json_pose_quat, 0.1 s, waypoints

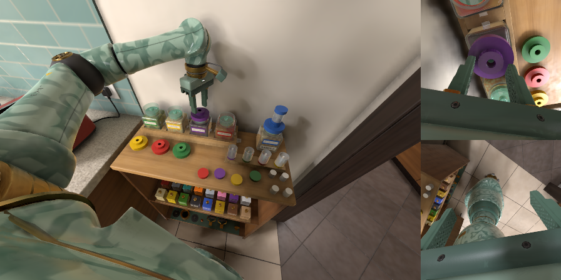R 299 -340 323, 0 -1 -100, -49 -87 1, 110. L 525 278 155, 0 0 -100, -98 21 0, 46. Base. Head 27 48. Camera 148 36 463, 59 31 -74, 46 -89 0
{"right": {"position": [0.299, -0.340, 0.323], "rotation": [0.006, 0.968, -0.251, 0.002], "gripper": 0.110}, "left": {"position": [0.525, 0.278, 0.155], "rotation": [0.000, -0.628, 0.778, -0.001], "gripper": 0.046}, "base": [0.000, 0.000, 0.000], "head": [0.477, 0.838]}

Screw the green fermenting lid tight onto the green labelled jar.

{"right": {"position": [0.299, -0.339, 0.324], "rotation": [0.006, 0.969, -0.247, 0.002]}, "left": {"position": [0.511, 0.282, 0.171], "rotation": [0.000, -0.715, 0.699, -0.001]}, "head": [0.476, 0.838]}
